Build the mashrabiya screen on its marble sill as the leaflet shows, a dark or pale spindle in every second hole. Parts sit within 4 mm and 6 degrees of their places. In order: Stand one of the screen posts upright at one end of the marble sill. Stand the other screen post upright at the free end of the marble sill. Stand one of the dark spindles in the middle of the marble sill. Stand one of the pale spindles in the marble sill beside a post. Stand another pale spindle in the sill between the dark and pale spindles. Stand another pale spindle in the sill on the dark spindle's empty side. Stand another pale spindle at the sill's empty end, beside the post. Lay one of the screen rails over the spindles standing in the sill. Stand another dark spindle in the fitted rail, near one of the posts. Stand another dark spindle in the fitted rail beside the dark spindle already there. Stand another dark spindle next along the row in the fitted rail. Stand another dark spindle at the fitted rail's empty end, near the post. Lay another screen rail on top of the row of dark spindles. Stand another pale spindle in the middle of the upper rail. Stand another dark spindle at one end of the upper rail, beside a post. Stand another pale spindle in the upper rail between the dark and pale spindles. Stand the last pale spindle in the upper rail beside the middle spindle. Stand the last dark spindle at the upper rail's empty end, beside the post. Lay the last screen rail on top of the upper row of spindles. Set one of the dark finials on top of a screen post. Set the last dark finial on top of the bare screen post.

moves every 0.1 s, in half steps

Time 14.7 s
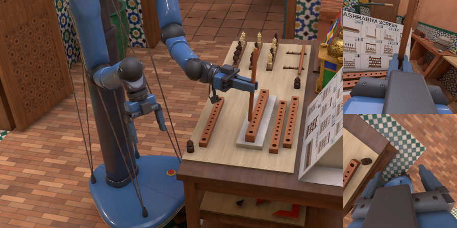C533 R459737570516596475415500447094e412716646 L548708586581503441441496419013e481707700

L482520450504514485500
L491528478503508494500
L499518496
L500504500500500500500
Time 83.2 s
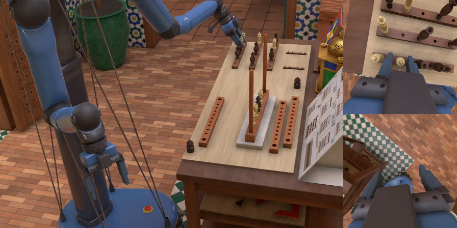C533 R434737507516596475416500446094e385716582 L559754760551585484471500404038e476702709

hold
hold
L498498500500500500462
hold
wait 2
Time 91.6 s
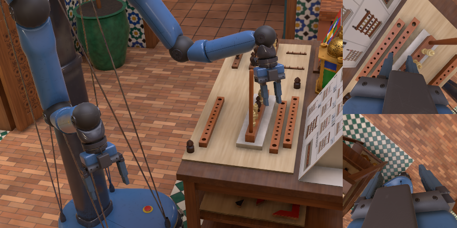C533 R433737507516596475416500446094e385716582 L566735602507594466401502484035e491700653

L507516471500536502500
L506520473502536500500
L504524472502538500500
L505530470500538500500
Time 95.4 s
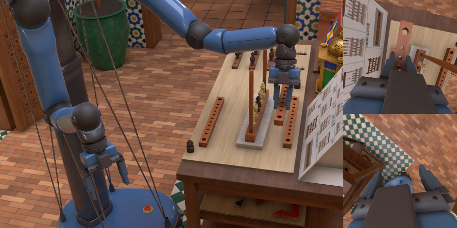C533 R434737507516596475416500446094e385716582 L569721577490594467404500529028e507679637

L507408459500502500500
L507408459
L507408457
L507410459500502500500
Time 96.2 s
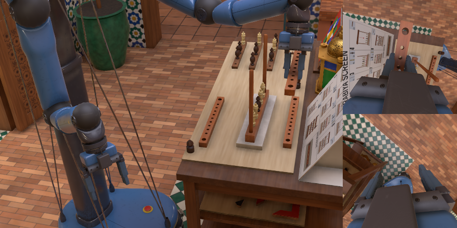C533 R434737507516596475416500446094e385716582 L572684560490594467405500531028e515651623

L501482492
hold
hold
hold
hold
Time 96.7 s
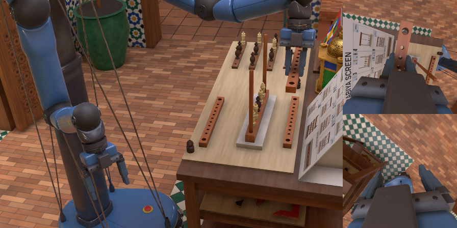C533 R434737507516596475416500446094e385716582 L572682559490594467405500531028e515649623

B496504500
B488511500
B479519500
B471526501
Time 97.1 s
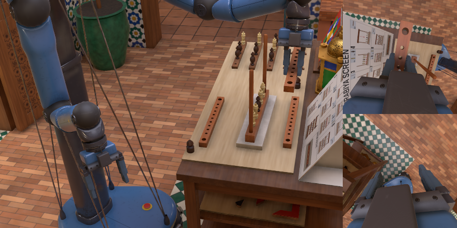C533 R432738512516596476416500446094e384716588 L571683563489594468405500531028e514649629

B466531501
B464533501
B463534501
B465532501
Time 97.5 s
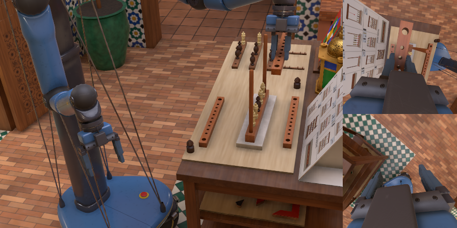C533 R427736535516596475416500446094e379716609 L566682587490594467405501530028e509649650

L501502494 B469528501
B474523501
B481517501
B489510500
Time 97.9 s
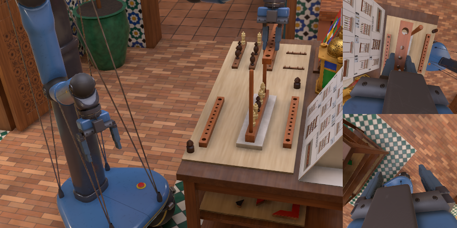C533 R424736551516596475416500446094e375716625 L562682603490594467405500530028e505649666

hold
hold
hold
hold
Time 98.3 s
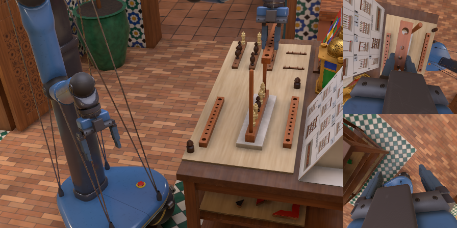C533 R424737551516596476416500446094e375716626 L562682603490594467405500530028e505649667

hold
hold
hold
hold
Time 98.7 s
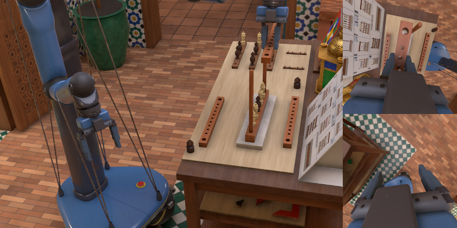C533 R424736552516596475416500446094e375716626 L562682604490594467405500530028e505649667

hold
hold
L487496494
L469492489500502500500
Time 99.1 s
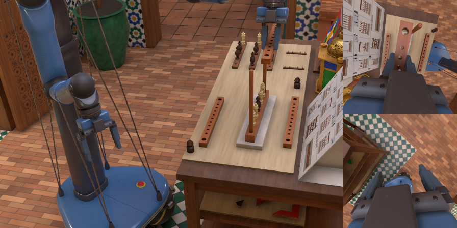C533 R424737551516596476416500446094e375716626 L561682603490594467405500530028e504650667

L450496482
L441502478502502500500
L454516481502502500500
L479524491
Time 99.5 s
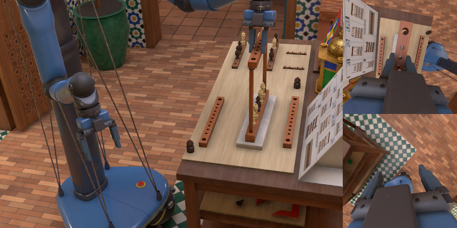C533 R424737551516596475416500446094e375716626 L550683599490594468405500532028e499657664

L494518497
hold
hold
hold
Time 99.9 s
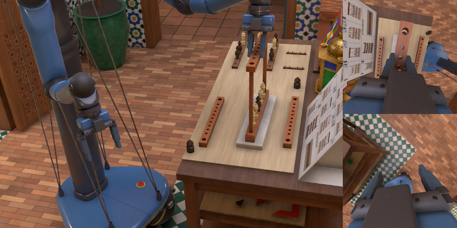C533 R424737551516596475416500446094e375716626 L550685598489594468405500532028e498659664

hold
hold
L498498500
hold
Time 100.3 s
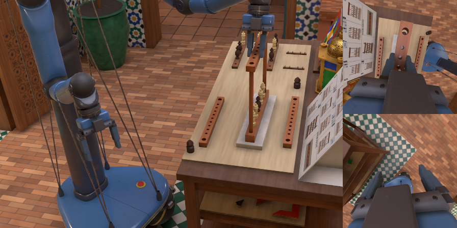C533 R424737551516596475416500446094e375716626 L549685598489594468405500532028e498659664

L500498502
hold
hold
hold
L500504502
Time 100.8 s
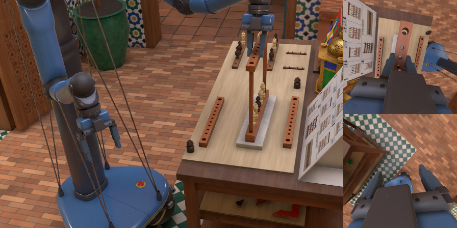C533 R424737551516596475416500446094e375716626 L549685598489594468405500532028e498659664

L499510504
L499514504
L500516502
L498518500
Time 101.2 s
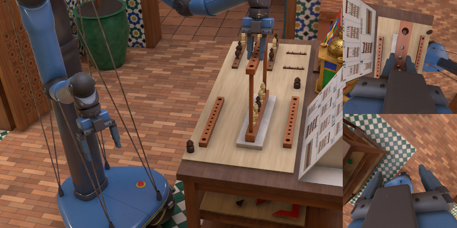C533 R424737551516596475416500446094e375716626 L549689599489594468405500532028e498661665

L498518500
L500510500
hold
hold
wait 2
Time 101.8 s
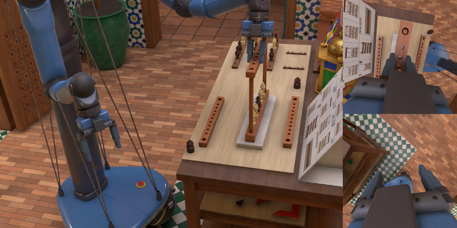C533 R424737551516596475416500446094e375716626 L549691599489594468405500532028e498662665

L498516500
L498534500
L500558502
L502576502
